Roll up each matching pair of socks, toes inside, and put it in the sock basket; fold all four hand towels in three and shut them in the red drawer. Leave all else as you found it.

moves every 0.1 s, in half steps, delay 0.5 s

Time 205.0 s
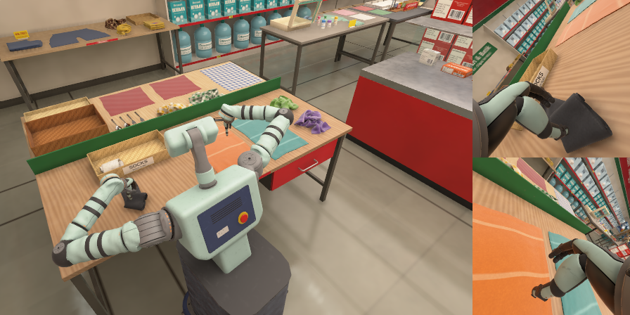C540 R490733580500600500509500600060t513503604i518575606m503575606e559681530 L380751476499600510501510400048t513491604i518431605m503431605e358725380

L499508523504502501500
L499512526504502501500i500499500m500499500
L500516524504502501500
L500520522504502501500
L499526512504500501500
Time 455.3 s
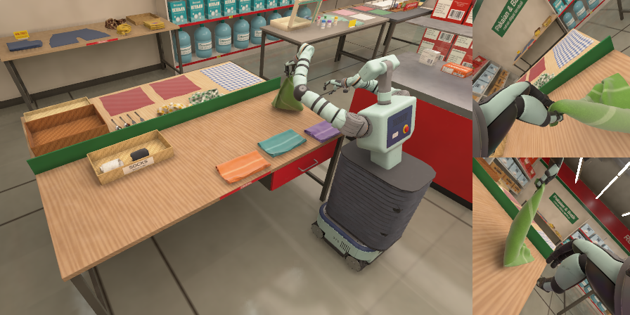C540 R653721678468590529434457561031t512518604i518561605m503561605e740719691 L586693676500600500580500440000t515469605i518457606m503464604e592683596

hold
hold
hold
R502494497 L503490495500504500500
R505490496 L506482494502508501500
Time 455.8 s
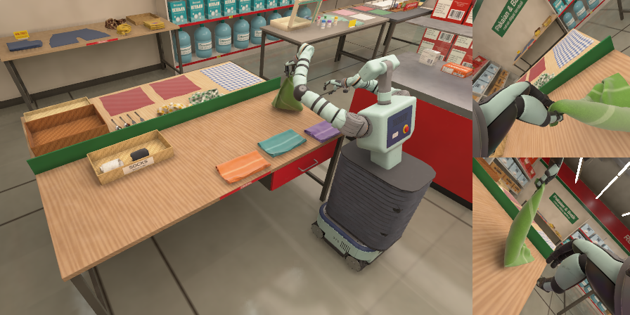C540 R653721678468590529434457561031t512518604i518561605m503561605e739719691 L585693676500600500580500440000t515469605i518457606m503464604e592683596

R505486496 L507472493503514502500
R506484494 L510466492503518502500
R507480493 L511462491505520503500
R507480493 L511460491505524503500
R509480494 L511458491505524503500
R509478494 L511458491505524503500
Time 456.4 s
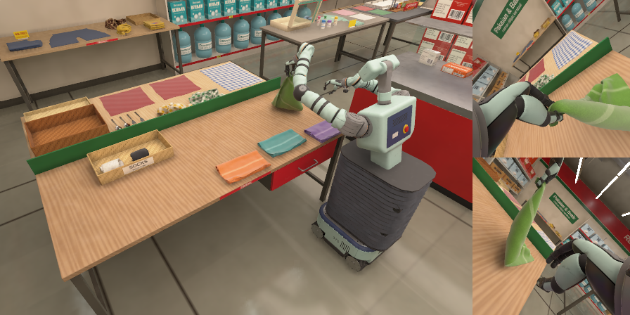C540 R654720678468590529434457561031t512518604i518561605m503561605e740718691 L586691676499600501578501438000t515469605i518457606m503464604e591682595

R507478493 L513458492505524503500
R507480493 L513458492505524503500
R508480496 L511460491506524502500
R508480496 L511462491505524503500
R507480493 L512462489505524503500
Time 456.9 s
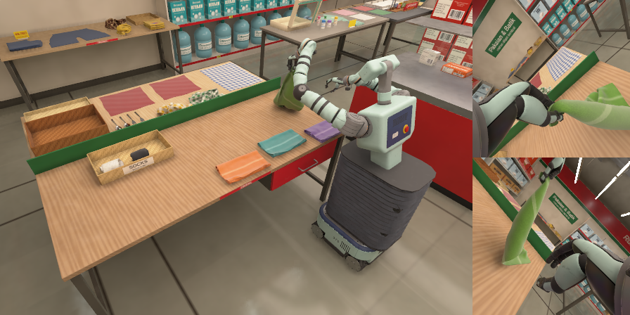C540 R655716677468590529434457561031t512518604i518561605m503561605e740715692 L588682674497600505564506423000t515469605i518457606m503465604e590680593

R507480493 L514462490505524503500
R507480493 L512462489506522502500
R507480493 L512462489509522501500
R506480492 L512462489509522501500
R506480492 L511464488509522501500
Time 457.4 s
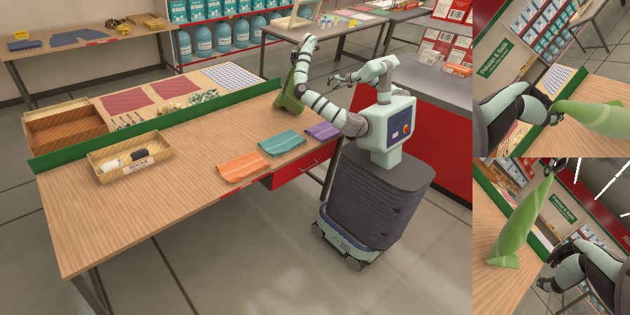C540 R657711676468590529434457561031t512518604i518561605m503561605e741710692 L591671673495599511544512411000t515469605i518457606m503465604e590678592

R506478494 L512466489510522500500
R506480494 L512466489510524500500m501507495
R507480493 L512464489510524500500
R506480492 L511466488510522500500
R506480492 L512468486510522500500
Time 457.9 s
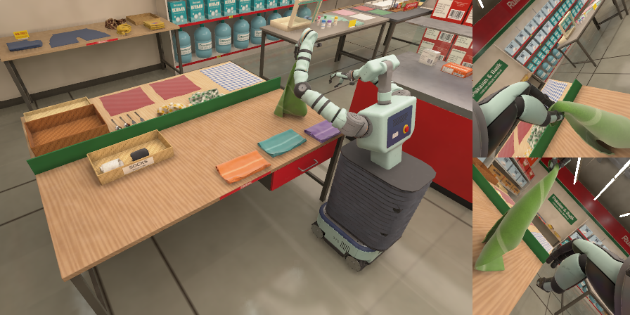C540 R659707675468590529434457561031t512518604i518561605m503561605e741705692 L594662671496598518524518405000t516469605i518457606m504466604e591676591

R507480493 L513468487510522500500
R506480494 L512466489510522500500
R504482493 L512468489509522501500
R506482492 L512470489509522501500
R506484494e496500499 L511474488507518500500
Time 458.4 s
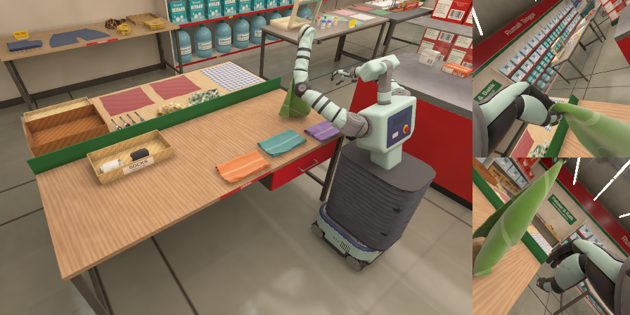C540 R660702674468590529434457561031t512518604i518561605m503561605e742700692 L597653669501596528502527404000t516469605i518457606m504466604e591675590

R505486496 L508480491506514499500
R503490495 L507486493504510501500
L503490495
L502494497
hold
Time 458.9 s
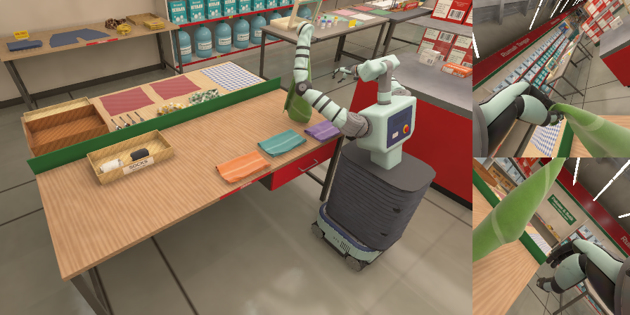C540 R662697673468590529434457561031t512518604i518561605m503561605e742696692 L601645667507593535482536408000t516469605i518457606m504466603e592673591

hold
hold
hold
hold
hold
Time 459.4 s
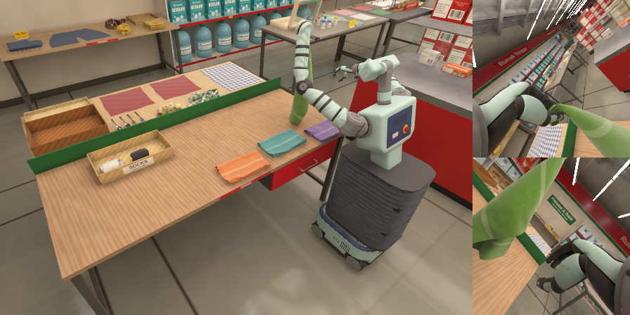C540 R662696672468590529434457561031t512518604i518561605m503561605e742695692 L602642666510592537475539411000t516469605i518457606m504466603e593672591

R499508494498498499500t500496500i500504500m500504500
R496522492496496495500t500495500i500505500m500505500
R493534493494494491500
R490544490491494489500
R488554489490492486500
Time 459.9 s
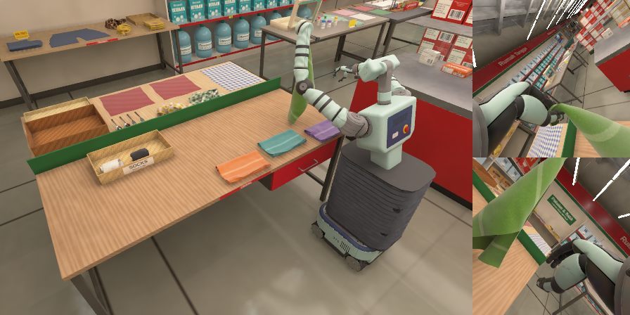C540 R662696672468590529434457561031t512518604i518561605m503561605e742695692 L602642666510592537475539411000t516469605i518457606m504466603e593672591

R488560489488490485500e484552502
R487562487488490485500e483558500
R487562487488490485500
R486562488488492485500
R487562487488492485500
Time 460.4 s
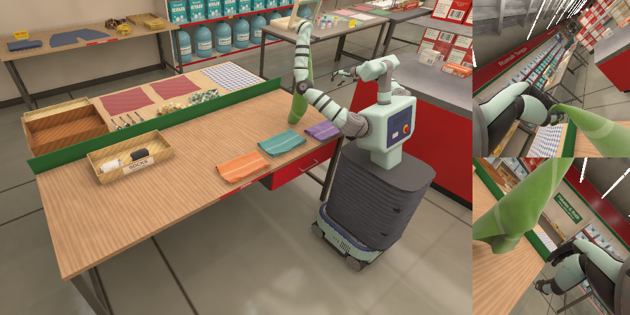C540 R661704671473593524429464560040t512513604i518565605m503566605e741699692 L602642666510592537475539411000t516469605i518457606m504466603e593672591

R489558488490490486500
R490550490491492489500e490548490
R493538493491494492500
R496526495494496494500
R499512494
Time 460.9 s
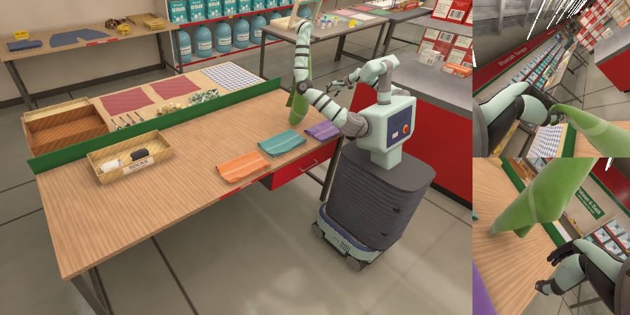C540 R657722668485598511420481556040t512513604i518566605m503566605e737711692 L602642666510592537475538411000t516469605i518457606m504466603e593672591

hold
R501496498500500500500
R501496498
hold
hold
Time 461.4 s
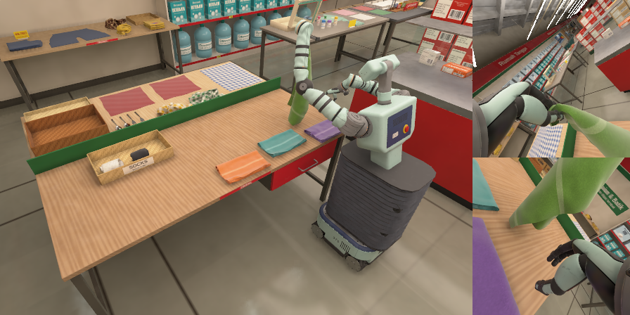C540 R655735666495600503415494552040t512513604i518566605m503566605e735720690 L602642666510592537475539411000t516469605i518457606m504466603e593672591

hold
hold
hold
hold
hold
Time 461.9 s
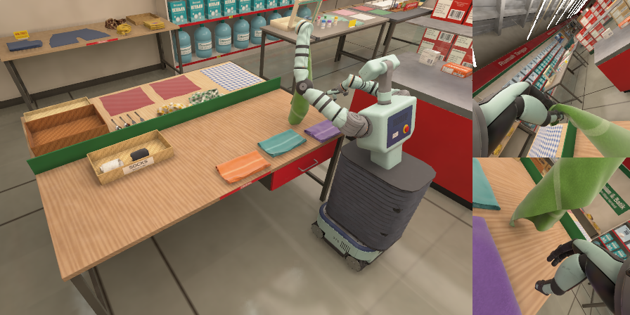C540 R655736665495600503415495552040t512513604i518566605m503566605e735721690 L602642666510592537475539411000t516469605i518457606m504466603e593672591

hold
hold
hold
hold
hold
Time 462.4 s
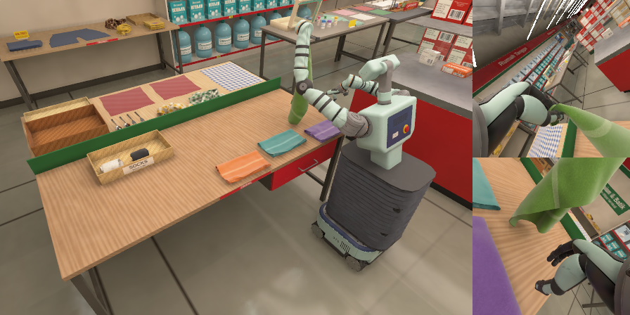C540 R655736665495600503415495552040t512513604i518566605m503566605e735721690 L602642666510592537475539411000t516469605i518457606m504466603e593672591

hold
hold
hold
hold
hold
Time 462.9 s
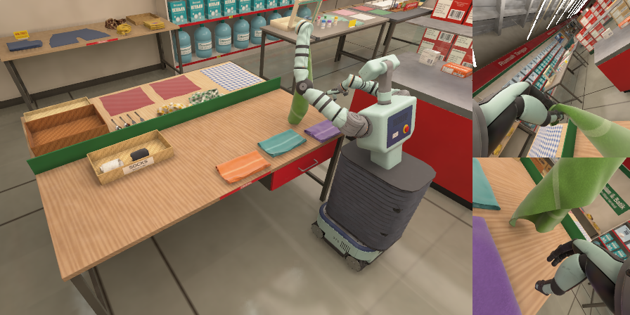C540 R655736665495600503415495552040t512513604i518566605m503566605e735721690 L602642666510592537475539411000t516469605i518457606m504466603e593672591

hold
hold
hold
hold
hold
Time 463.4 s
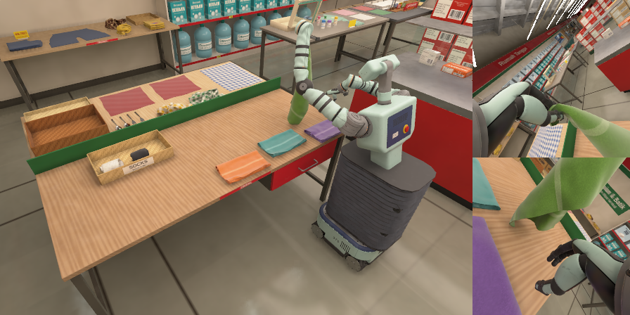C540 R655736665495600503415495552040t512513604i518566605m503566605e735721690 L602642666510592537475539411000t516469605i518457606m504466603e593672591

hold
hold
hold
hold
hold
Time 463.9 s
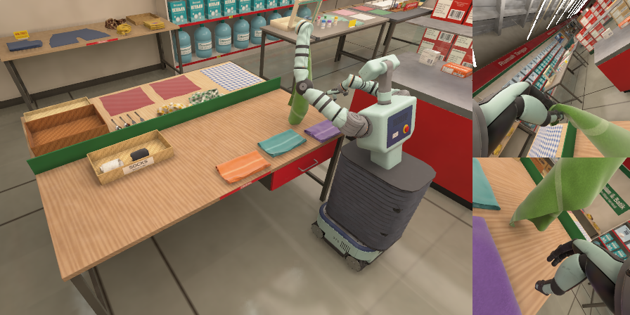C540 R655736665495600503415495552040t512513604i518566605m503566605e735721690 L602642666510592537475539411000t516469605i518457606m504466603e593672591

hold
hold
hold
hold
hold
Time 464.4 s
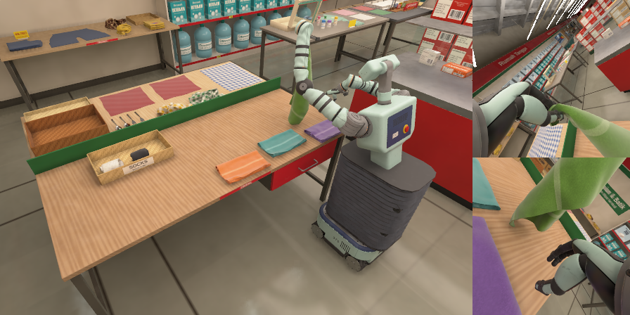C540 R655736665495600503415495552040t512513604i518566605m503566605e735721690 L602642666510592537475539411000t516469605i518457606m504466603e593672591

hold
hold
hold
hold
hold
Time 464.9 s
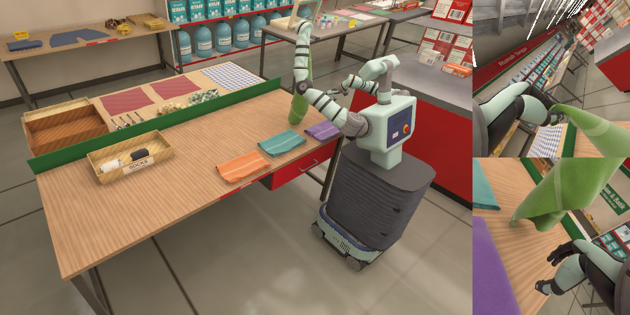C540 R655736665495600503415495552040t512513604i518566605m503566605e735721690 L602642666510592537475539411000t516469605i518457606m504466603e593672591

hold
hold
hold
hold
L503496495503504499500
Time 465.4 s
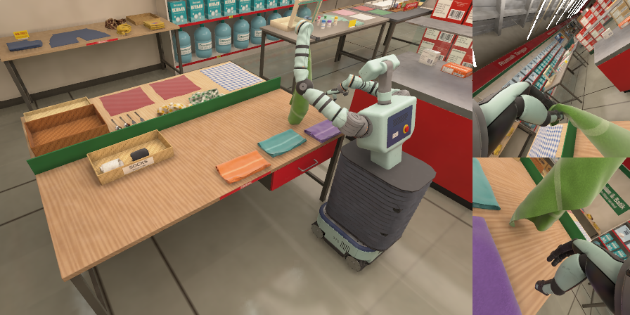C540 R655736665495600503415495552040t512513604i518566605m503566605e735721690 L602642666510592537475539411000t516469605i518457606m504466603e593672591

L505494496504508498500
L507490497505510496500
L509490497507512497500
L511490495507514497500
L512488496508516496500
L511490498508518496500
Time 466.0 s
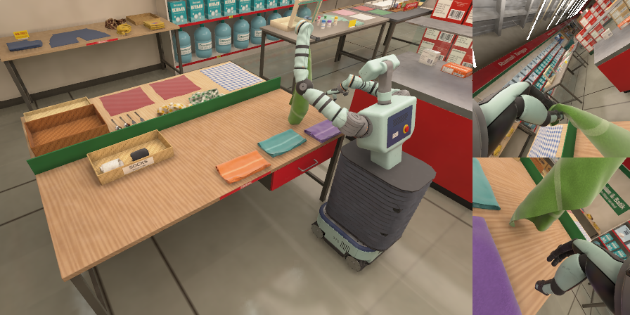C540 R655736665495600503415495552040t512513604i518566605m503566605e735721690 L602642666511592538474539412000t516469605i518457606m504466603e593672591

L511492498508518496500
L511492498508516496500
L511490498509516494500
L511492498509516494500
L511494498508516496500
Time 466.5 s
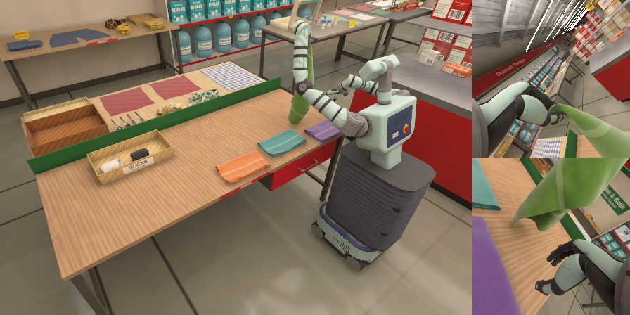C540 R655736665495600503415495552040t512513604i518566605m503566605e735721690 L604640666518589541465545418000t516469605i518457606m504466603e593673592

L510496500509518497500
L510496500509518497500
L512498501505518496500
L512498501503518495500
L512498501503518495500
